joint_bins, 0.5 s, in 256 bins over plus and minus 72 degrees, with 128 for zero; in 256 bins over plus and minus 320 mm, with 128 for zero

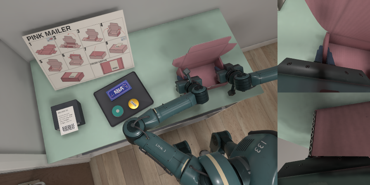R joints 86 27 -106 113 -142 83 -90, 497 -88 24, 65 -10 -75, -4 99 -16, 30. L joints 65 40 -84 120 -153 84 -98, 493 127 29, 68 2 -74, 2 -100 -1, 9. Torso joints 372. Base. Camera 188 422 958, 29 -7 -95, -25 -97 0

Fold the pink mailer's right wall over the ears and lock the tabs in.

128 138 135 135 128 118 132 70 128 128 128 128 128 128 128 0 128 128 128 128
